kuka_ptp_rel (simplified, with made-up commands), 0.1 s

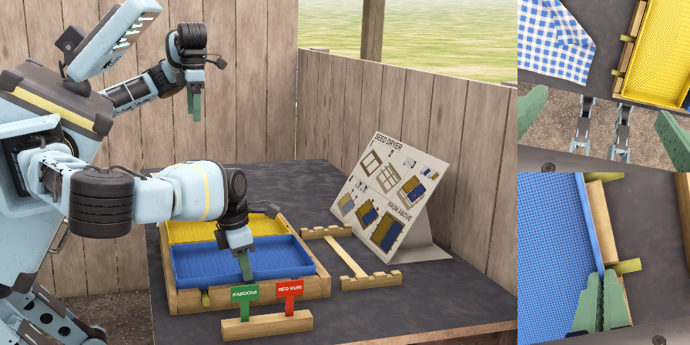R joints 129 73 -108 120 -101 72 -130, 471 -355 71, 22 2 -97, -1 -100 -2, 3. L joints 135 25 -66 101 -68 116 -95, 422 99 343, 0 0 -100, 0 -100 0, 110. Torso joints 379. Base. Camera 243 -1382 600, 23 93 -28, 97 -24 1

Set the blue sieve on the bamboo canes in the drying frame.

R: PTP_REL {A1 -0.13, A2 -0.19, A3 -0.06, A4 -0.06, A5 -0.23, A6 0.01, A7 0.18}
R: GRIP(0.0)
L: PTP_REL {A1 -0.02, A2 -0.01, A3 -0.02, A4 -0.05, A5 -0.03, A6 0.00, A7 -0.06}
